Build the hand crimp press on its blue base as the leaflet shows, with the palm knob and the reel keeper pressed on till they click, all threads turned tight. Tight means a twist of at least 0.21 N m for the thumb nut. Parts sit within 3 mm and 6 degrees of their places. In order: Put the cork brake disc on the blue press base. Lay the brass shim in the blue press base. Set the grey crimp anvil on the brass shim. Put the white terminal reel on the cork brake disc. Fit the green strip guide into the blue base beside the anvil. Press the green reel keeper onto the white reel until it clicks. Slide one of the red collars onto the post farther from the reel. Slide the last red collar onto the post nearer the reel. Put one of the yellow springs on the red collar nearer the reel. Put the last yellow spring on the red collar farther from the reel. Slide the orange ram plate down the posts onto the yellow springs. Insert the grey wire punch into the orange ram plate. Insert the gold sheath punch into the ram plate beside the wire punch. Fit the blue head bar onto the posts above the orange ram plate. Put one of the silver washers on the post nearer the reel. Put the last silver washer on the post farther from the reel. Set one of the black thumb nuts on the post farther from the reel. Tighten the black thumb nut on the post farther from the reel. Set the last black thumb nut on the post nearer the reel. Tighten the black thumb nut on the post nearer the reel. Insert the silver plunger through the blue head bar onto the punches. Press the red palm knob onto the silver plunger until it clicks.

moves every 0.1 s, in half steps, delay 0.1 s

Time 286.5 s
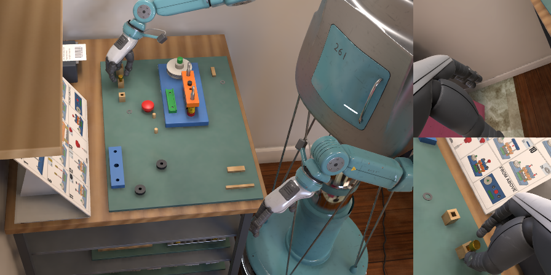C549 R458820580500600500423500436015t515526624i516568626m507544574e541748600 L563799442500600500583500555097t515512623i521394624m504394625e653773461

Rt500504500i500494500
Rt500504500i500494500
Ri500494500
Rt500504500i501495500
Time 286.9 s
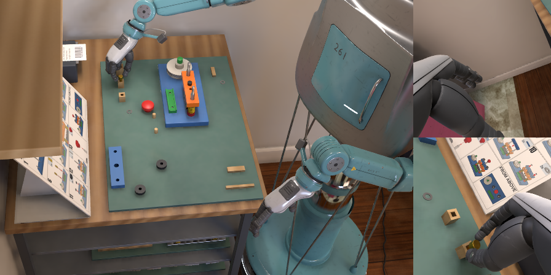C549 R458820580500600500423500436005t515531624i516560626m507544574e541748600 L563799442500600500583500555097t515512623i521394624m504394625e653773461

Rt500504500
Rt500502499i501496498
R500502500t500506498i501492497m500500498
R500492500t501507498i501491497m500500497
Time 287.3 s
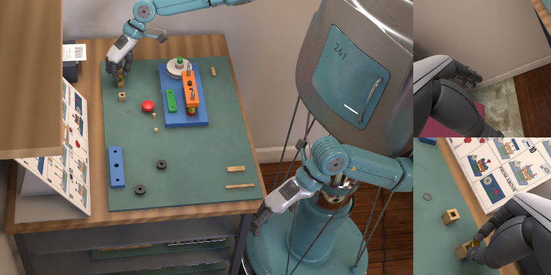C549 R458820580500600500423500436004t515532624i516558626m507544574e541748600 L563799442500600500583500555097t515512623i521394624m504394625e653773461

R500476500t501508498
R500462500i501493498m500500497
R500456500m500500497
R499454502m500500497
